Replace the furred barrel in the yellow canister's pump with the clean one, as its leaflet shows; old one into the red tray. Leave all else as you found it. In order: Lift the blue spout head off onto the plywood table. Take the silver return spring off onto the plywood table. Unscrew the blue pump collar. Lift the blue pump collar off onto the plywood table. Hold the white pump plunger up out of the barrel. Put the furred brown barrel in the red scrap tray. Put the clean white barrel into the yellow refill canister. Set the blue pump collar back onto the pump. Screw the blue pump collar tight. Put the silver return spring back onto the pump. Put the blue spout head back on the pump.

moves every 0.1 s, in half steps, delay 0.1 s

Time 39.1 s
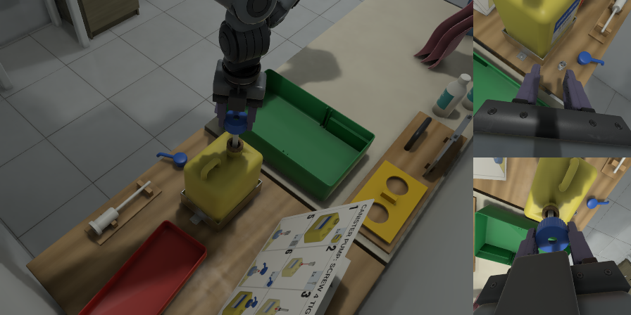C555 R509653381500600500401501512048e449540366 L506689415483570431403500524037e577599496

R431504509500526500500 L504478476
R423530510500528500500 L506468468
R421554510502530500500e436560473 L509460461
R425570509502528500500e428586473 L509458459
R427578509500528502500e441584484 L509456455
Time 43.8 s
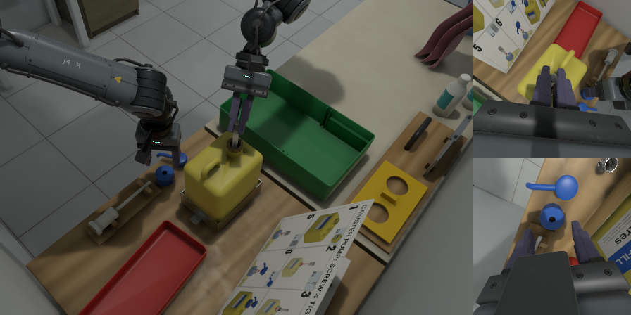C555 R468703386500600500597500476060e405597370 L511657378483570431403500524010e575582477

R500500500500600500500e493512508 L504442504
R500500500500594500492 L511448511
R506494500500560496500 L530462526
R508488503501524490500 L545480543502498500500e535476547
R514478501501512482500 L556494556e540480563
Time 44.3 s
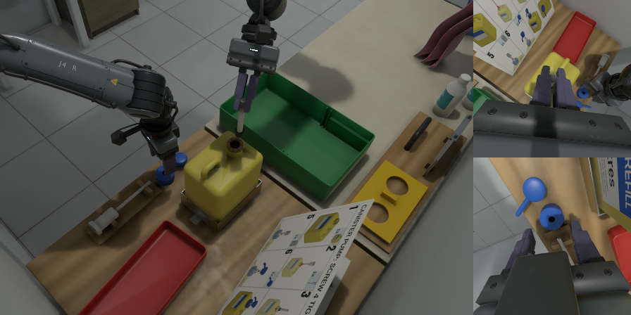C555 R469702386503600500555498416055e401599371 L515644382483570431403500524010e581574483

R520468499500512474500 L560504558
R524460502498516468500 L549508548
R524458502498516466500 L530504530
R524456498498516466500 L513502513500498500500
R526454498498518466500
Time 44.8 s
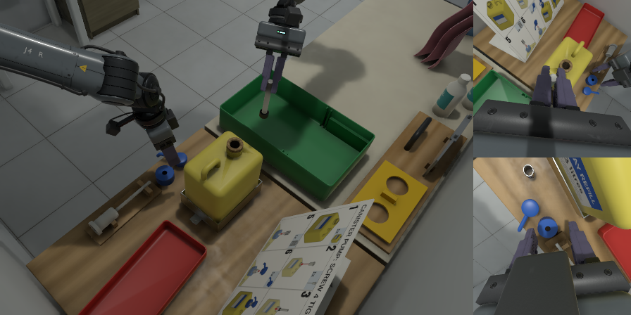C555 R474694386526597497542486410052e389594372 L527644394483570431403500523010e588573496

R526454500501518464500
R524456500501516464500 L500500500
R524454500499516464500
R526454500499518464500
R526454500499518464500
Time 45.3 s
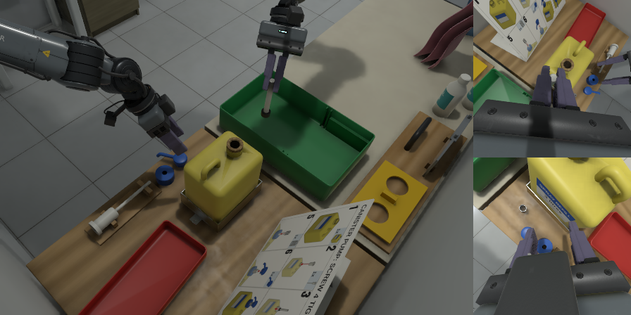C555 R481680386557581489518475405052e373589377 L528644394484570431403500522010e588573497

R524454500498518466500
R524462500498518466500
R524472498499518464500
R526486498499518464500
R528496500498518466500e517548517
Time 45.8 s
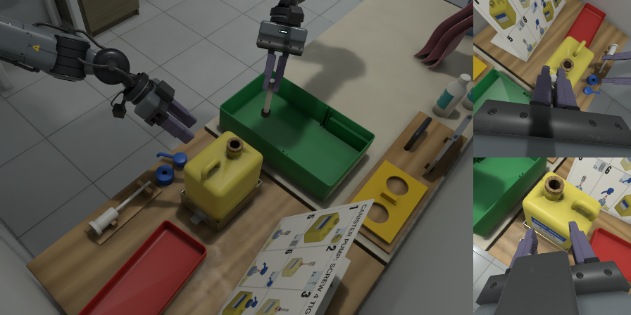C555 R488670385577559476492472404052e370593382 L528644394484570431403500522010e588573497

R528502500498518466500
R526504498497518464500
R526504500497518464500
R526504502498518466500
R526504500498518466500
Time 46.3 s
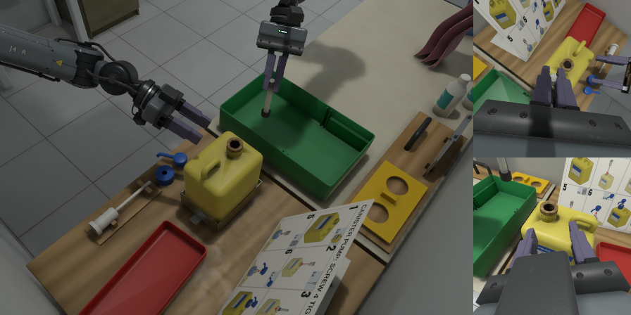C555 R496670385587531462468477408052e377610390 L528644394484570431403500522010e588573497

R524504500498518466500
R524504500498518466500
R524504500498518466500
R522504500498518466500
R520504499500516468500
